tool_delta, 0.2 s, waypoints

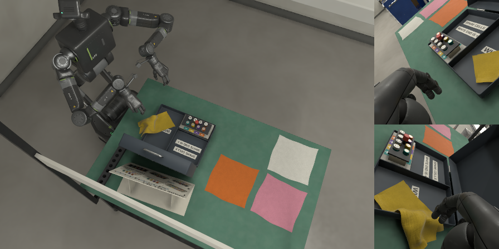R -311 1608 911, 4 100 2, 70 -1 -71, 52, tips 15 13 125, 24 80 125, 6 81 125, -10 40 66, -21 39 60. L -182 1581 1094, -3 100 -7, -81 2 58, 53, tips 15 -13 124, 24 -80 126, 6 -80 125, -10 -40 66, -21 -39 60. Base. Camera 2564, -1 90 45, 100 1 0

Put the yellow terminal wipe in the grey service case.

R497500521499499516499t500500499i500500500m500500500r500500500l500500500 L500500500500500500501t500500500i500500500r500500500l500500500 B500500500
